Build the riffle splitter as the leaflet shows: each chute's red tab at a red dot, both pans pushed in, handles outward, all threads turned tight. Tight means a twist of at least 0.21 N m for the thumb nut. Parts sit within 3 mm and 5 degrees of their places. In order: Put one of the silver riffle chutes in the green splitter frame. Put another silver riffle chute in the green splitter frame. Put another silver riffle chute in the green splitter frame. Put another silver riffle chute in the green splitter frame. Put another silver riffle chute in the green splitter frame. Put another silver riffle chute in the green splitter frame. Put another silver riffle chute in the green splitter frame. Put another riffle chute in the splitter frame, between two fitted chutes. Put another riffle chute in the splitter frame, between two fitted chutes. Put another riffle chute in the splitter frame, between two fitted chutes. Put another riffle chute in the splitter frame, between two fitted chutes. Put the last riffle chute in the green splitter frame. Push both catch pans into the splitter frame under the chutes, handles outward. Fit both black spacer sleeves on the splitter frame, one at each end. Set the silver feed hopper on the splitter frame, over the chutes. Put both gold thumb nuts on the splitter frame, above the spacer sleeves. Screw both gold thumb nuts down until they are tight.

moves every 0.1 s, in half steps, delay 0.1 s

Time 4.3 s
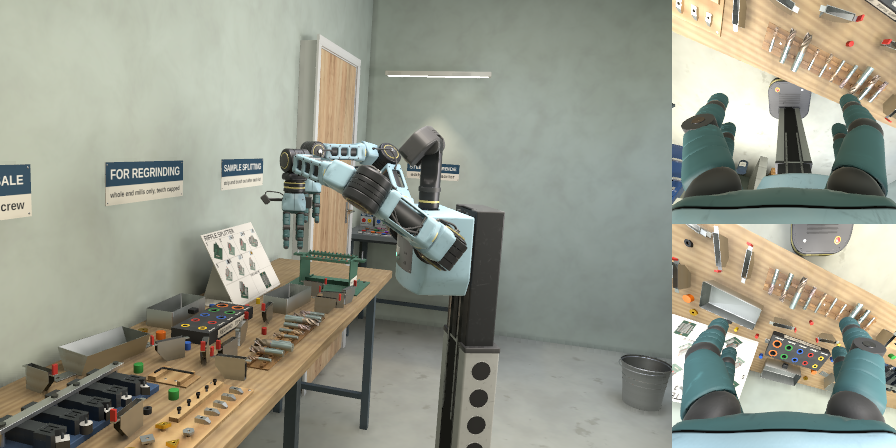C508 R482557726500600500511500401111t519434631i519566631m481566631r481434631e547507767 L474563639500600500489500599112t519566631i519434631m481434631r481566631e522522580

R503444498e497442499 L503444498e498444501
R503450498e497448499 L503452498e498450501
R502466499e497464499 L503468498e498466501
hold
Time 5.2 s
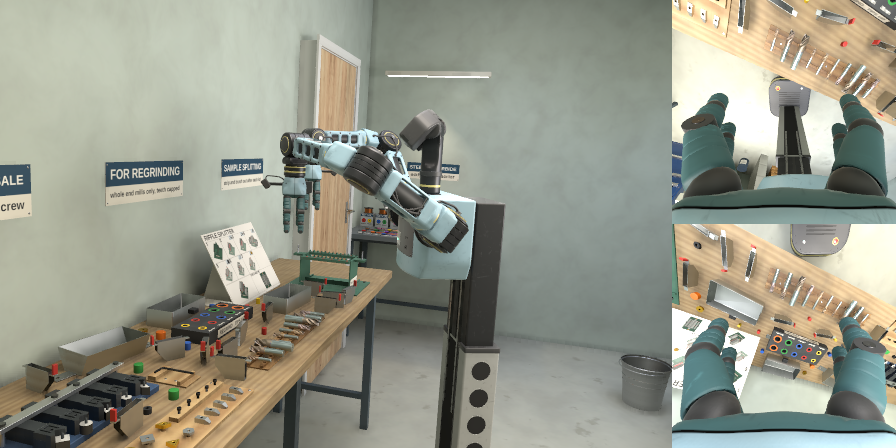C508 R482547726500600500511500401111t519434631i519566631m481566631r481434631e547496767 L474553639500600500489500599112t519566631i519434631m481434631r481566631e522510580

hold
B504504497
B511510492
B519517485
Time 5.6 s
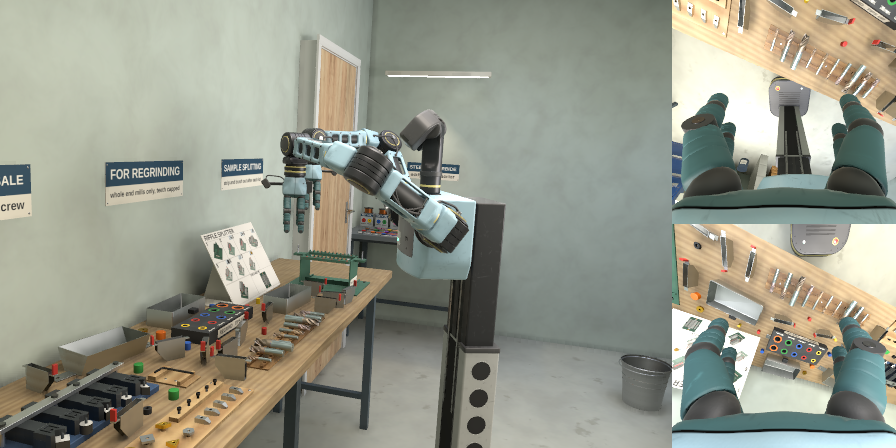C508 R482547726500600500511500401111t519434631i519566631m481566631r481434631e547496766 L474553639500600500489500599112t519566631i519434631m481434631r481566631e521510580

B525524480
B531530476
L499500494 B537534472
B543538468
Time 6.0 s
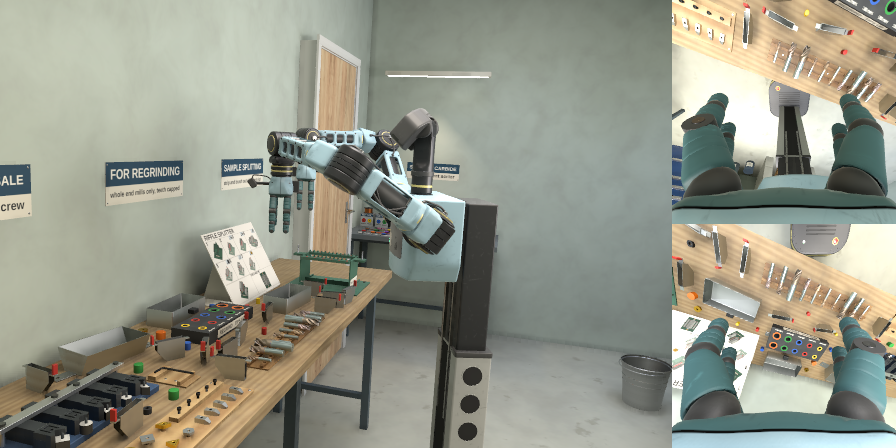C508 R475547719500600500504500400111t519434631i519566631m481566631r481434631e541496754 L461553633500600500496500600112t519566631i519434631m481434631r481566631e502510570

B546542464
B549544462
B551546461
B552546461
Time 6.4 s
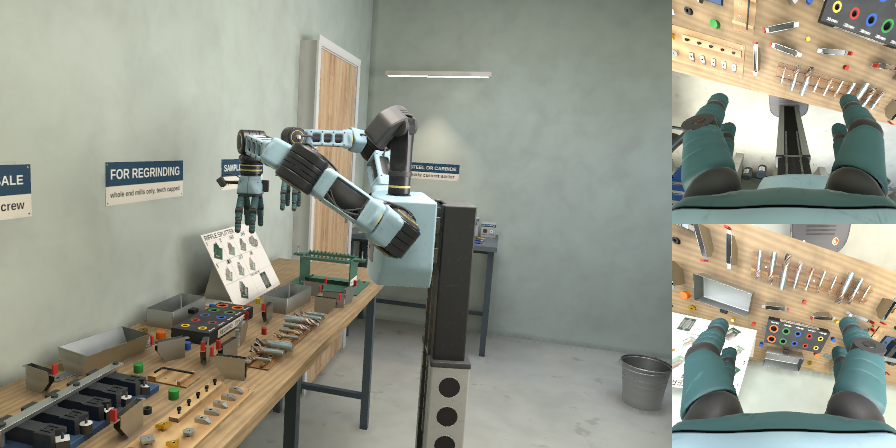C508 R465547713500600500495500400111t519434631i519566631m481566631r481434631e535496742 L443553628500600500505500600112t519566631i519434631m481434631r481566631e480510562

B551546461
B549545462
B547542464
B543539467
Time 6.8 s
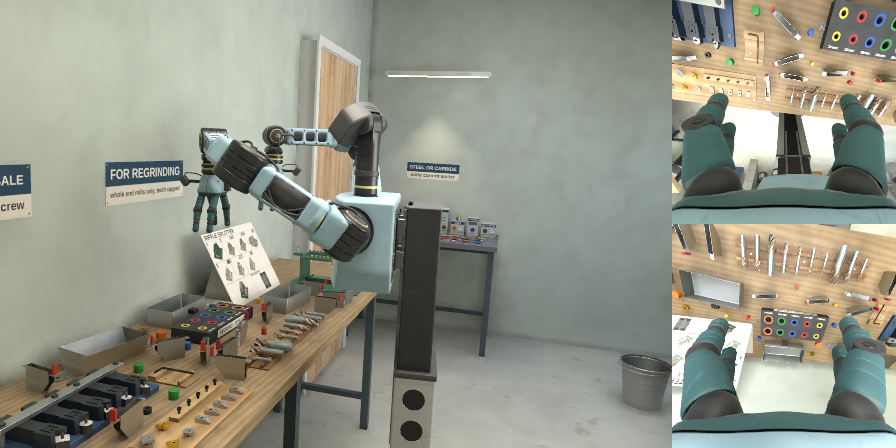C508 R449547703500600500482500402111t519434631i519566631m481566631r481434631e522496723 L416553622500600500518500598112t519566631i519434631m481434631r481566631e441510552

B538535471
B532530475
B527524479
B520519484
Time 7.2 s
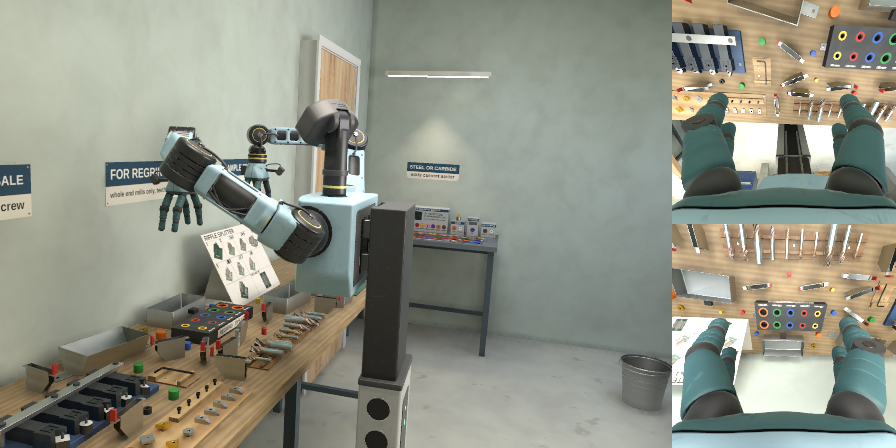C508 R439547699500600500474500403111t519434631i519566631m481566631r481434631e515496715 L400553621500600500525500597112t519566631i519434631m481434631r481566631e424510549

B513512490
B505505496
hold
hold
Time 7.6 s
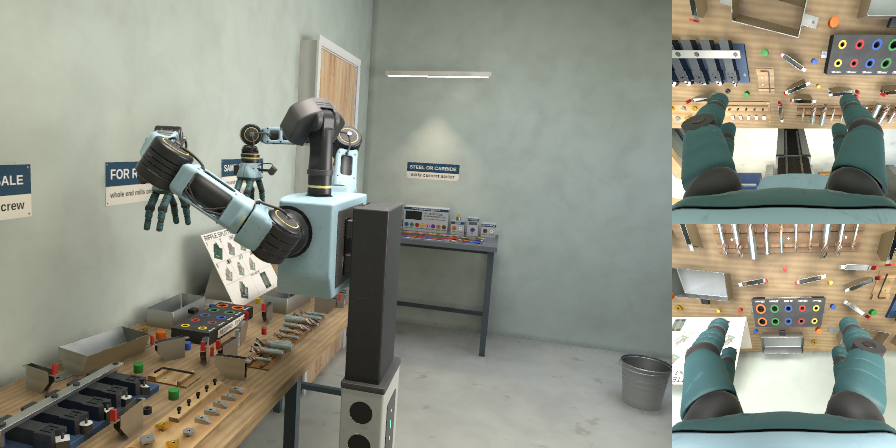C508 R434547697500600500471500404111t519434631i519566631m481566631r481434631e511496711 L393553621501600500529500596112t519566631i519434631m481434631r481566631e415510548

hold
hold
hold
hold
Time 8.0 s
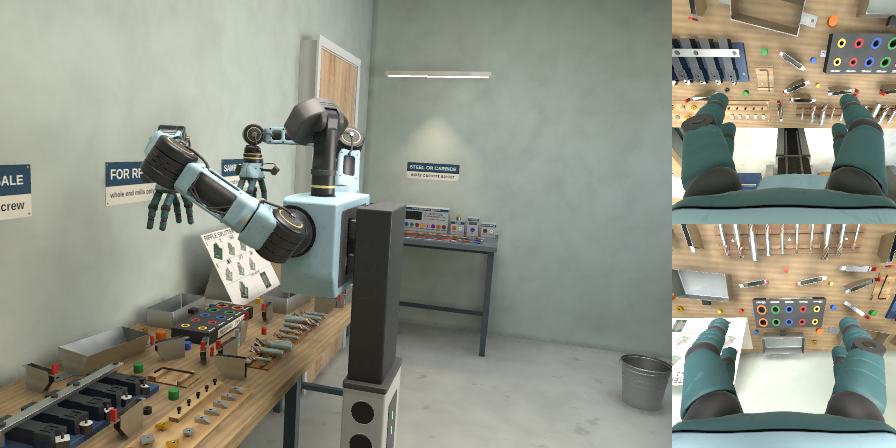C508 R436547698500600500471500404111t519434631i519566631m481566631r481434631e511496711 L395553622500600500529500596112t519566631i519434631m481434631r481566631e415510549

hold
hold
hold
hold
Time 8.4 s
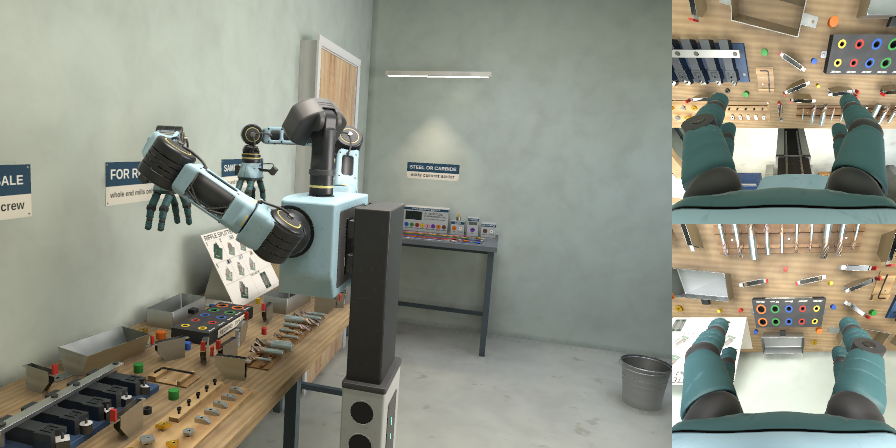C508 R435547698500600500471500404111t519434631i519566631m481566631r481434631e511496711 L394553621500600500529500596112t519566631i519434631m481434631r481566631e415510548

hold
hold
R503500498
R509506504497498499500
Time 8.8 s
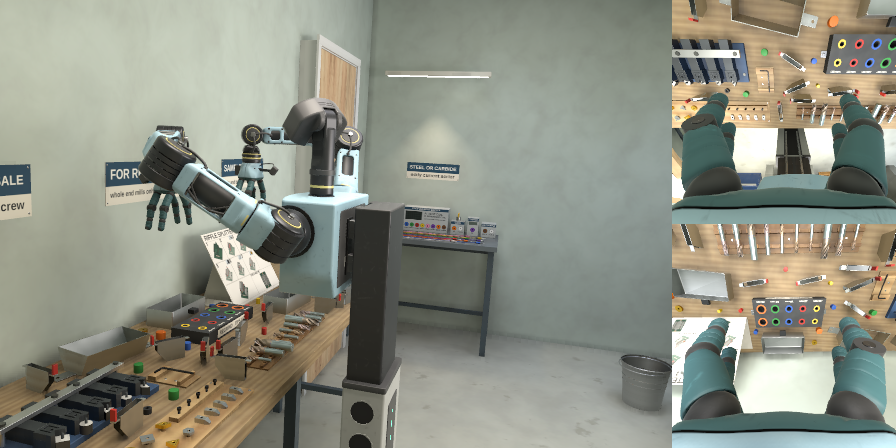C508 R435547698500600500471500404111t519434631i519566631m481566631r481434631e511496711 L394553621500600500529500596112t519566631i519434631m481434631r481566631e415510549

R515514510493498500500
R522526517487496501500
R528538520480492502500
R534554519476488503500
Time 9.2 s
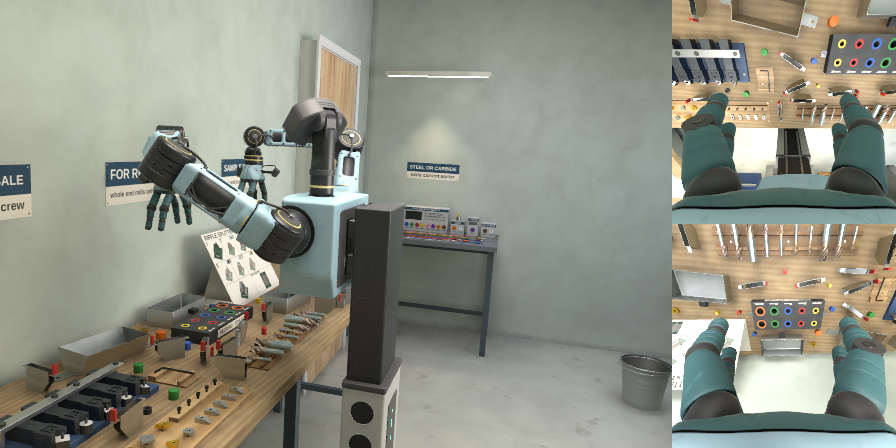C508 R438550700500600495473495404111t519434631i519566631m481566631r481434631e514501715 L394553621500600500529500596112t519566631i519434631m481434631r481566631e415510548

R539568514470482504500e536572549
R539580500464476502500e536588553
R537590480459470505500e530606554
R531594458455466510500e524626553
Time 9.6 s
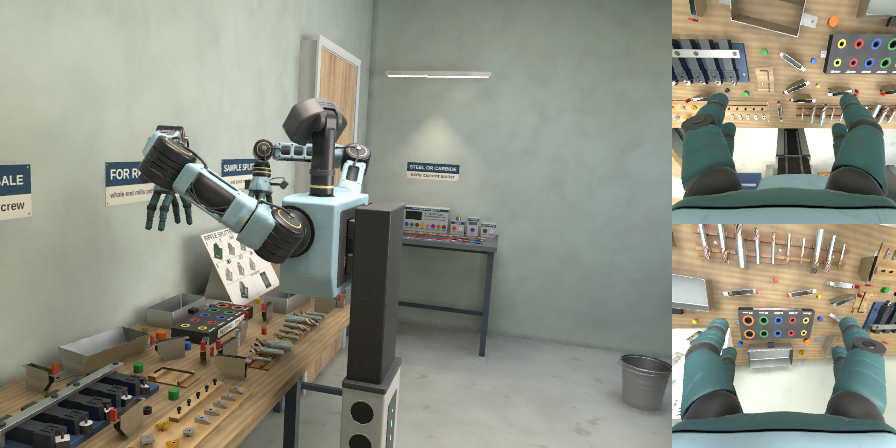C508 R443560702499598479482479404111t519434631i519566631m481566631r481434631e520511722 L394553622500600500529500596112t519566631i519434631m481434631r481566631e415510549

R518588440451464515500e510642548
R500576426449464520500e493654539
R479558413450466525500e469662530
R456540401452468526500e440662517
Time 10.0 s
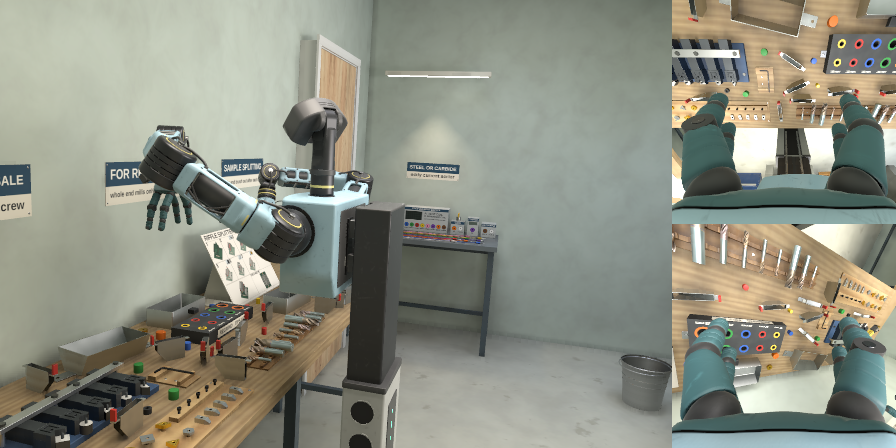C508 R446577692498586449507449414111t519434631i519566631m481566631r481434631e521541732 L394553622500600500529500596112t519566631i519434631m481434631r481566631e415510548

R435520385457468525500e404654503
R421502366464464526500e367632488
R420486340473456525500e339604471
R430474321484448524500e320568455
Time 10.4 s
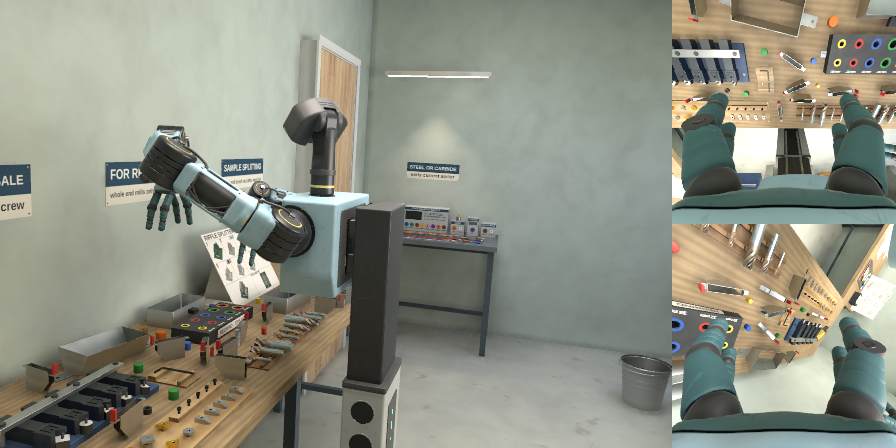C508 R437580675499571430528433431111t519434631i519566631m481566631r481434631e509561732 L394553622500600500529500596112t519566631i519434631m481434631r481566631e415510548

R447468304496442525500e310530438
R469466298510440524500e309494420
R494472300522438526500e321462408
R515482313533440529500e335432393
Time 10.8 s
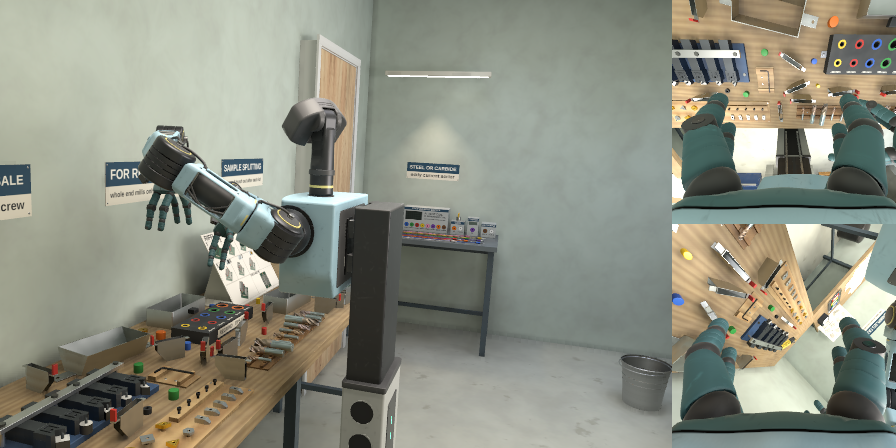C508 R426575639516570430561437451111t519434631i519566631m481566631r481434631e469567718 L394553621500600500529500596112t519566631i519434631m481434631r481566631e415510548

R531498331540442532500e361416387
R539512354545448534500e386404381
R541526381548454534500e411398385
R539536408550460533500e436400387
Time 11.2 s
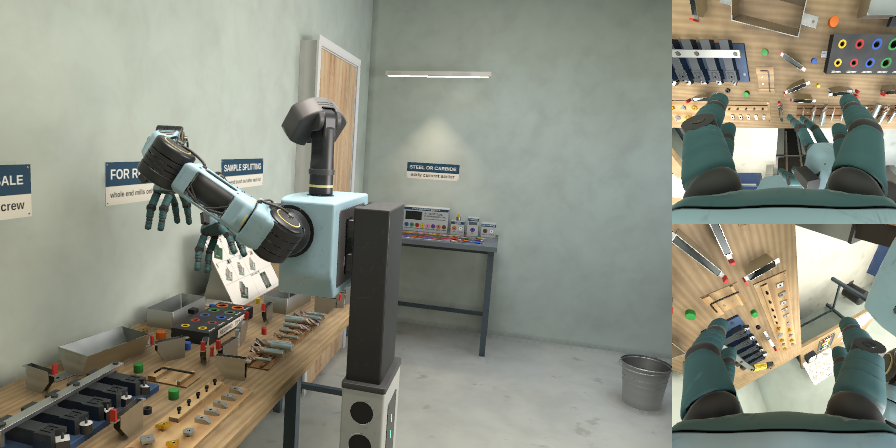C508 R430575614522585452583458463111t519434631i519566631m481566631r481434631e451556703 L394553621500600500529500596112t519566631i519434631m481434631r481566631e415510548

R532540432547468533500e456410394
R524540454543474530500e472424405
R517536469537478527500e485436423
R510532482530482524500e493448437
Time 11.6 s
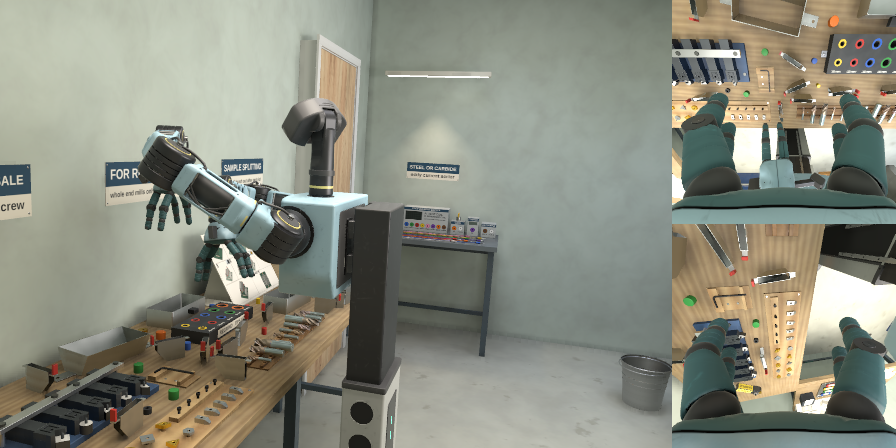C508 R435582601512598483595484474111t519434631i519566631m481566631r481434631e441540684 L394553621500600500529500596112t519566631i519434631m481434631r481566631e415510549

R506522490522488517500e498462457
R504514495513492511500
R504506500506496506500
hold
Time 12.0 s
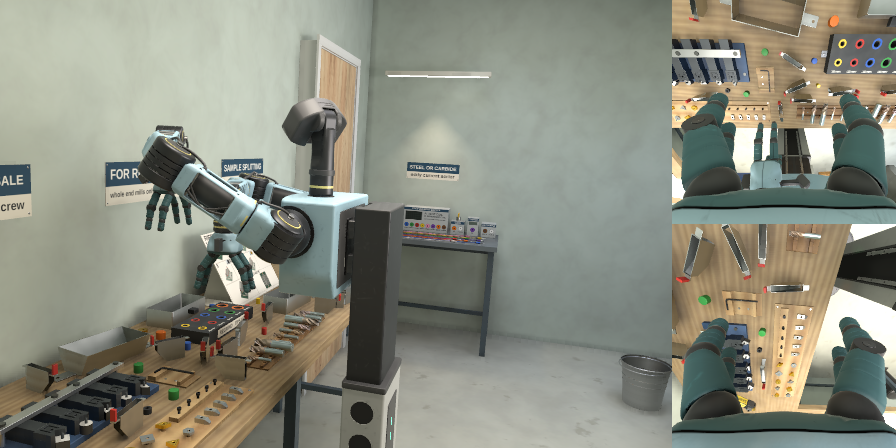C508 R436587598501600499598499481111t519434631i519566631m481566631r481434631e440533675 L394553621500600500529500596112t519566631i519434631m481434631r481566631e415510549

hold
hold
hold
hold
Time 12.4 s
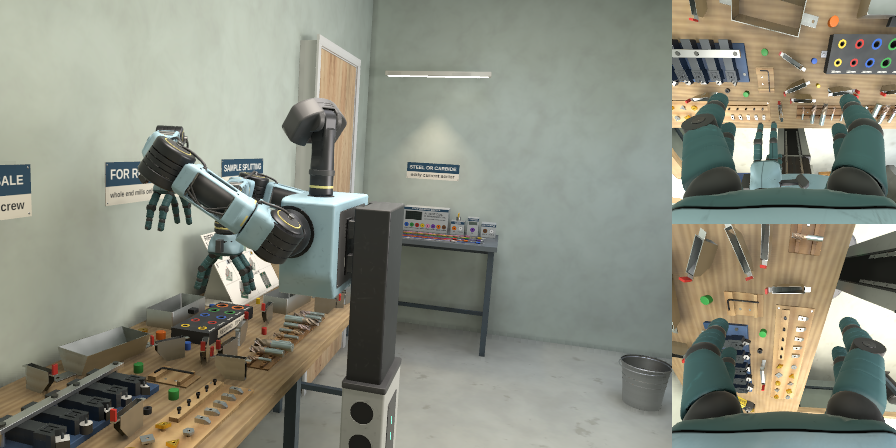C508 R436587598500600500598500482111t519434631i519566631m481566631r481434631e440532675 L394553621500600500529500596112t519566631i519434631m481434631r481566631e415510549

hold
hold
R504498500
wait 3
R498518504t500506500i500494500m500494500r500506500 L493514488500490500500t500494500i500506500m500506500r500494500
R491540505t500512500i500488500m500488500r500512500 L480532474500480500500t500488500i500512500m500512500r500488500
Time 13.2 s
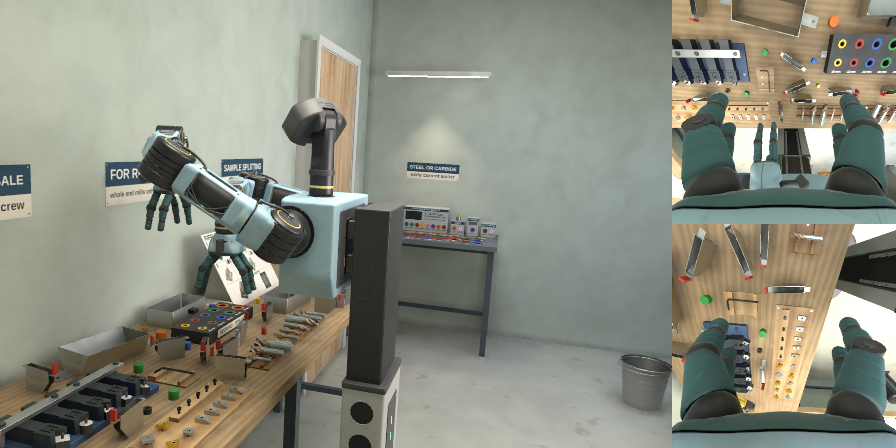C508 R436587598500600500598500482111t519434631i519566631m481566631r481434631e440532675 L394553621500600500528500596112t519566631i519434631m481434631r481566631e415510549

R482572508t500512500 L462556455500466500500t500488500i500512500m500512500r500488500
R473596509t500511500i500489500m500489500r500511500 L448576443500454500500t500489500i500511500m500511500r500489500
R467612510t500511500i500489500m500489500r500511500 L439588432500446500500t500489500i500511500m500511500r500489500
R468616512501502502500t500511500i500489500m500489500r500511500 L437592428500444500500t500489500i500511500m500511500r500489500
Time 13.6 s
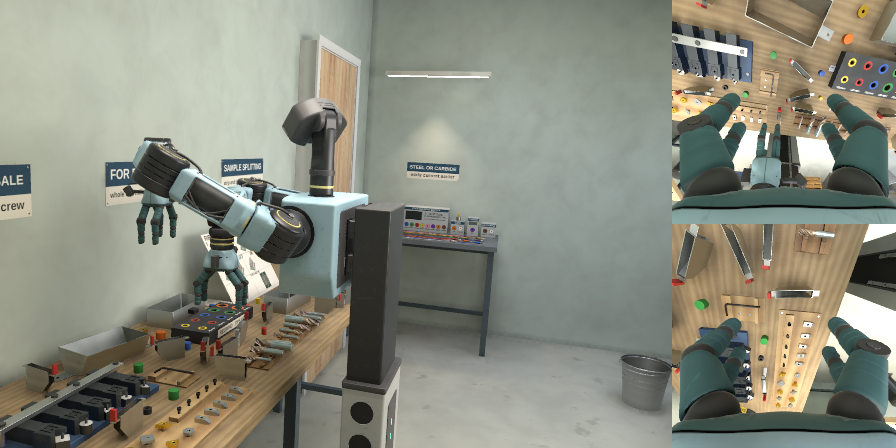C508 R433600600500600500598500482087t519449631i519552631m481552631r481448631e440537675 L387563613501600500508500600087t519551631i519448631m481448631r481552631e413514543

R472616512t500511500i500489500m500489500r500511500 L437592428498444501500t500489500i500511500m500511500r500489500
R480612509t500511500i500489500m500489500r500511500 L437592428498444501500t500489500i500511500m500511500r500489500e496534461
R488592507t500511500i500489500m500489500r500511500 L438590430499442503500t500489500i500511500m500511500r500489500
R496566505t500512500i500489500m500489500r500511500 L437590428499442503500t500488500i500511500m500511500r500489500
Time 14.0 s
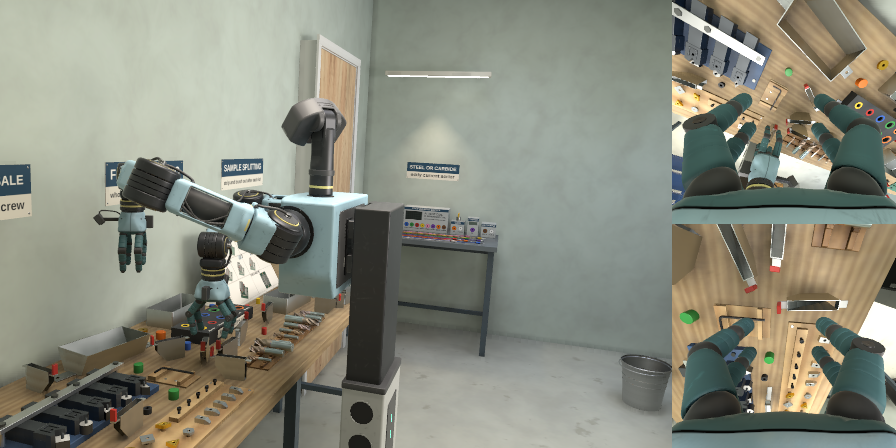C508 R427622601500600501598500481056t519465632i519538632m481538632r481462632e439548674 L374581599501600500470500595057t519535631i519462632m481462632r481538631e412522533

R501536502t500512500i500489500m500489500r500511500 L437590428499442503500t500488500i500512500m500512500r500488500
Rt500512499i500488499m500488499r500512499 L437592428498444501500t500487500i500512500m500512500r500488500
Rt500506499i500487499m500487499r500513499 L437592428498444501500t500494500i500512500m500512500r500488500
Rt500505500i500494500m500494500r500506500 L438592430498444501500t500495499i500506499m500506499r500494499
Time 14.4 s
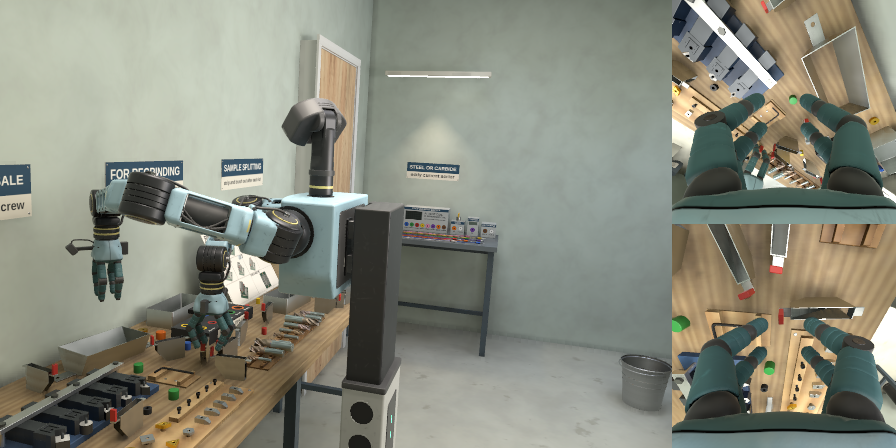C508 R427627601500600500598500481032t519478631i519526631m481526631r481474631e439550674 L364595588501600500443500582032t519522631i519474632m481474632r481526632e411527529

Ri500495500m500495500r500505500 L438592430499444503500t500499499
Rt500504499i500495499m500495499r500505499 L438592430499444503500t500494499i500507498m500507498r500493498
Rt500510497i500485495m500485495r500515495 L441594435499448503500t500499500i500503500m500503500r500497500
Rt500499500i500499500m500499500r500501500 L450594443499454503500t500495499i500509498m500509498r500491498
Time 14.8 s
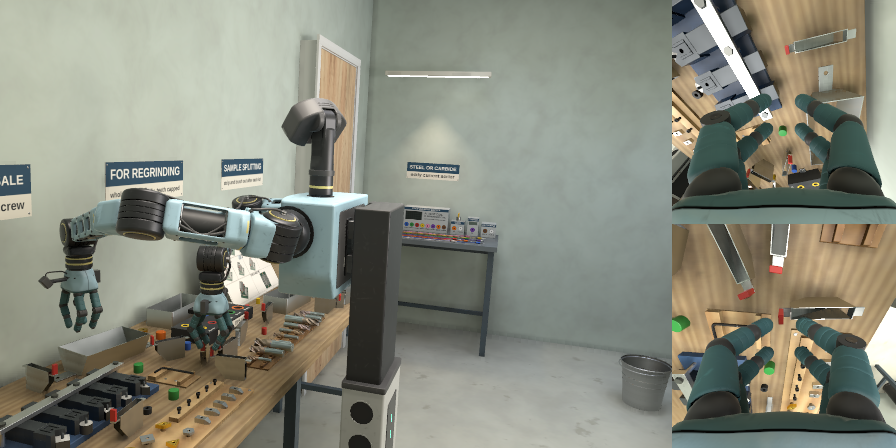C508 R427627601500600500598500481020t519482631i519519631m481519631r481481631e439550674 L352611576501600500419501559021t519518630i519481630m481481630r481519630e409535528

Rt500497501 L468584465499470503500t500502501i500499501m500499501r500501501
L485564483e491530519
L497538499
L502516503t500501500
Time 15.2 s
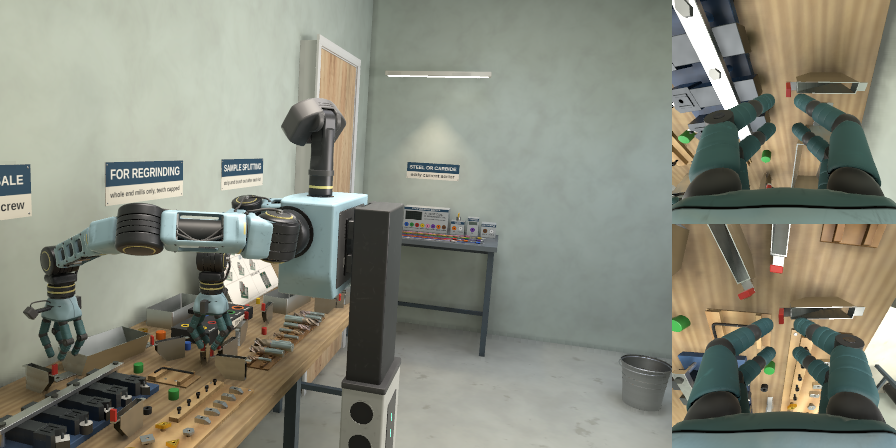C508 R427627601500600500598500481020t519481631i519518631m481518631r481482631e439550674 L347625569501600500410501544020t519518631i519482631m481482631r481518631e408543531

hold
hold
hold
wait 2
L506494503
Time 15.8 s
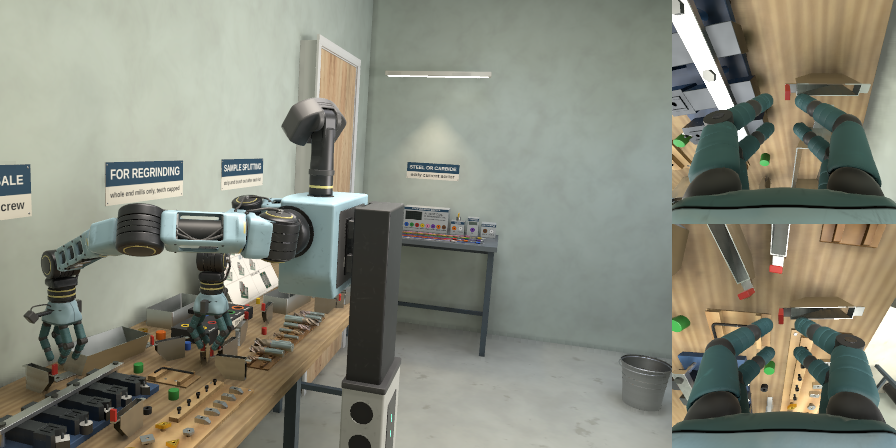C508 R427627601500600500598500481021t519481631i519519631m481519631r481481631e439550674 L347627570500600500410500544022t519519631i519481631m481481631r481519631e407543531

hold
hold
hold
hold
R499518503t500505500i500495500m500495500r500505500 L498518501t500495500i500505500m500505500r500495500
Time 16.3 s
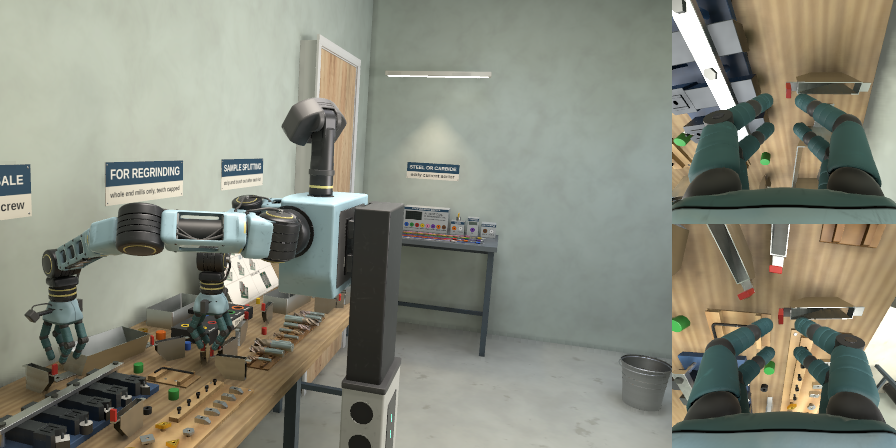C508 R427627601500600500598500481021t519481631i519519631m481519631r481481631e439550674 L347626570500600500410500544022t519519631i519481631m481481631r481519631e407543531

R497536502500498500500 L497534502
R497534502t500505500r500505500 L497532502t500495500i500506500m500505500r500495500
Rt500505500i500495500m500495500r500505500 Lt500495500i500505500m500505500r500495500
Rt500505500i500495500m500495500r500505500 L503504501t500495500i500505500m500505500r500495500
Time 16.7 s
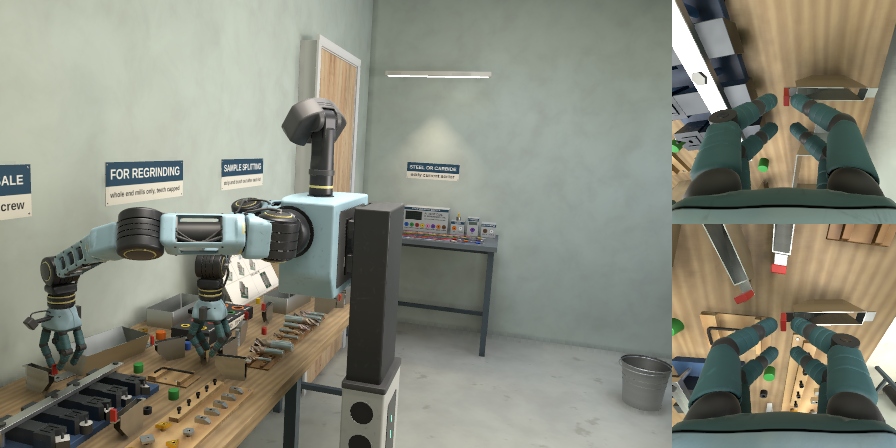C508 R426631601500600500598500482011t519486631i519514631m481514631r481486631e439553673 L346631570500600500410500544011t519514631i519486631m481486631r481514631e407546533

Rt500505500i500495500m500495500r500505500 Lt500495500i500505500m500505500r500495500
Rt500505500i500495500m500495500r500505500 Lt500495500i500505500m500505500r500495500
Rt500501500i500499500m500495500r500505500 Lt500499500i500501500m500505500r500495500
Rt500499500m500495500r500505500 Lt500498499i500502499
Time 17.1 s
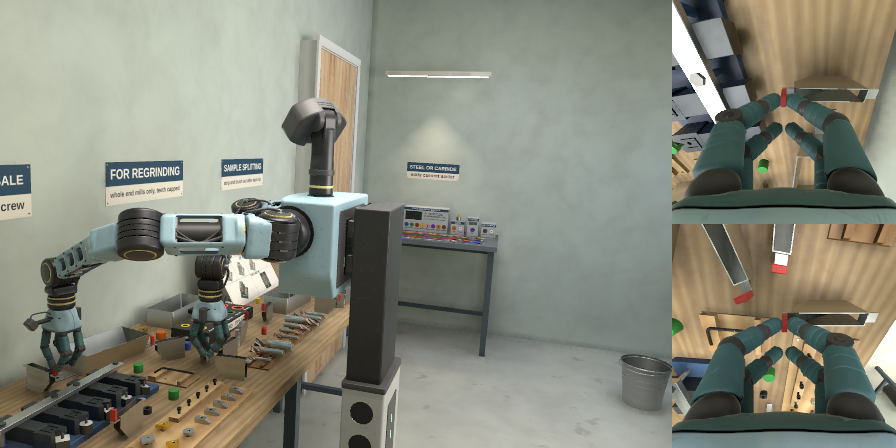C508 R426632601500600500598500482003t519491632i519511632m481508631r481492631e439553673 L346631570500600500410500544003t519509632i519490632m481492631r481508631e407546533

Rt500506497i500491496m500494497r500506497 Lt500489495i500517492m500514493r500487493
R503496501t500516492i500477488m500480488r500520488 L503494501t500480489i500530482m500526483r500474483
R503490501t500524486i500466477m500469477r500531477 L503490501t500475484i500537473m500533474r500466474
R503472501500498500500t500525485i500464474m500467475r500533475 Lr500468475
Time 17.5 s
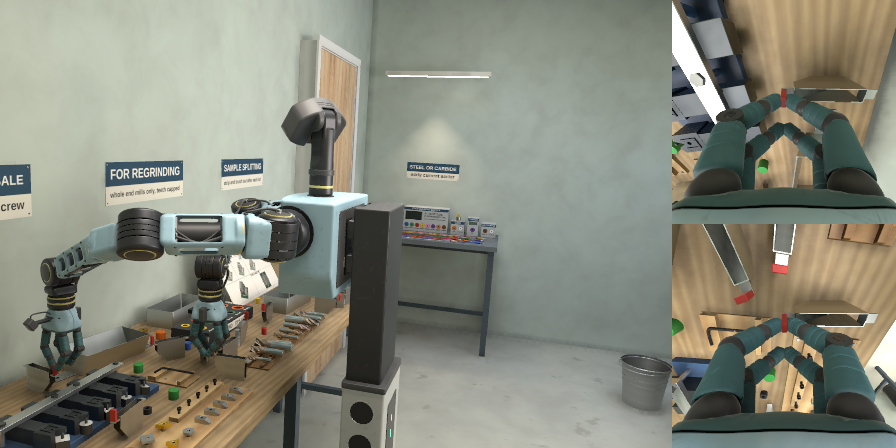C508 R426631601500600500598500482000t519493630i519509631m481505630r481495630e439553673 L346631570500600500410500544000t519507630i519492631m481495630r481505630e407546533

R504450502499496498500 L504490502t500476485m500532475r500468475
R502418503499490498500t500523486 L504472502
R500392507499486498500 L505448504
R494378522499476498500 L512414509500504500500
